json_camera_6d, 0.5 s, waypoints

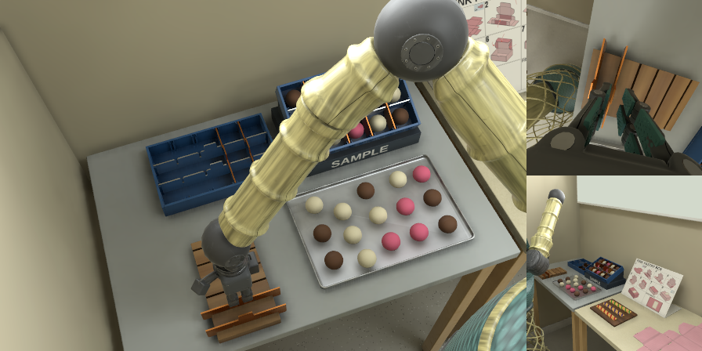R -53 239 1210, 5 54 84, -31 -79 52, 22. Base. Camera 2100, -6 -54 -84
{"arm": {"position": [-0.053, 0.239, 1.210], "rotation": [-0.950, 0.284, -0.126, -0.307, -0.794, 0.524], "gripper": 0.022}, "base": [0.000, 0.000, 0.000]}

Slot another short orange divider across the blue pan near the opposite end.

{"arm": {"position": [-0.049, 0.266, 1.248], "rotation": [-0.950, 0.284, -0.126, -0.307, -0.789, 0.532], "gripper": 0.022}, "base": [0.000, 0.000, 0.000]}
